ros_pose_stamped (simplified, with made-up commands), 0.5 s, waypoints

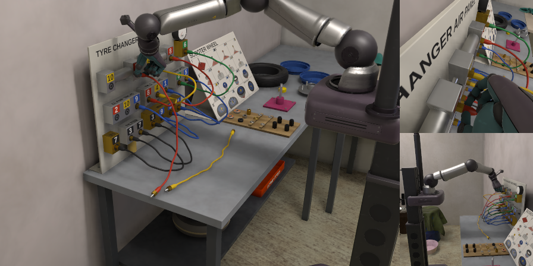R 707 159 1105, 42 15 -89, -3 -98 -18, 1, tips 17 35 106, 18 57 108, 7 45 62, -10 42 57, -22 41 51. Base. Camera -174 1310 1616, 44 -78 -45, -87 -50 1
pose: {position: {x: 0.7066, y: 0.1590, z: 1.1051}, orientation: {x: -0.973, y: 0.035, z: -0.214, w: 0.083}}
gripper: {position: 0.0012}
thumb: {thumb_x: 0.0172, thumb_y: 0.0350, thumb_z: 0.1055}
index: {index_x: 0.0184, index_y: 0.0573, index_z: 0.1078}
middle: {middle_x: 0.0068, middle_y: 0.0451, middle_z: 0.0622}
ring: {ring_x: -0.0105, ring_y: 0.0422, ring_z: 0.0565}
little: {little_x: -0.0219, little_y: 0.0415, little_z: 0.0510}
base: {forward: 0.0000, left: 0.0000, turn_left: 0.000}

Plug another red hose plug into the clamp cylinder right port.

pose: {position: {x: 0.7065, y: 0.1585, z: 1.1048}, orientation: {x: -0.973, y: 0.034, z: -0.212, w: 0.085}}
gripper: {position: 0.0066}
thumb: {thumb_x: 0.0172, thumb_y: 0.0301, thumb_z: 0.1061}
index: {index_x: 0.0179, index_y: 0.0613, index_z: 0.1080}
middle: {middle_x: 0.0068, middle_y: 0.0452, middle_z: 0.0622}
ring: {ring_x: -0.0107, ring_y: 0.0424, ring_z: 0.0564}
little: {little_x: -0.0215, little_y: 0.0415, little_z: 0.0509}
base: {forward: -0.0006, left: 0.0003, turn_left: 0.000}
